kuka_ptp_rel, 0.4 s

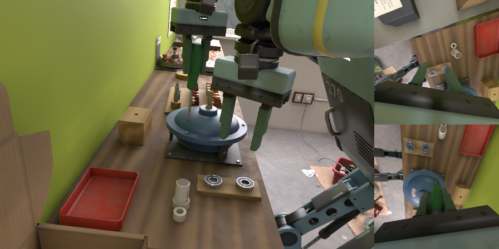R joints 144 1 -98 76 -64 89 -39, 489 57 240, 0 0 -100, 93 37 0, 27. L joints 150 61 -109 127 -74 88 123, 400 268 183, 1 0 -100, 87 -50 1, 45. Torso joints 375. Base. Camera 484 689 387, 1 -91 -42, -99 -5 9

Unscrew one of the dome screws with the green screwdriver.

R: PTP_REL {A1 4.30, A2 -1.00, A3 -6.02, A4 -0.67, A5 5.91, A6 -3.81, A7 43.86}
R: GRIP(0.0)
L: PTP_REL {A1 0.09, A2 0.02, A3 0.07, A4 -0.01, A5 0.08, A6 0.08, A7 -0.01}
